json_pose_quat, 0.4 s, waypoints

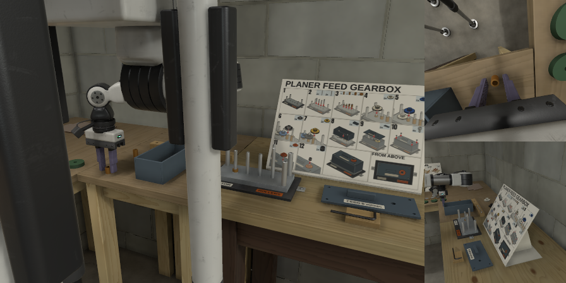R 444 343 18, -1 0 -100, -1 100 0, 33. Base. Camera -257 -343 399, 86 41 -31, 42 -91 -1
{"arm": {"position": [0.444, 0.343, 0.018], "rotation": [0.004, 0.003, -1.000, -0.001], "gripper": 0.033}, "base": [0.000, 0.000, 0.000]}

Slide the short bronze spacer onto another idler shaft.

{"arm": {"position": [0.444, 0.343, 0.019], "gripper": 0.000}}
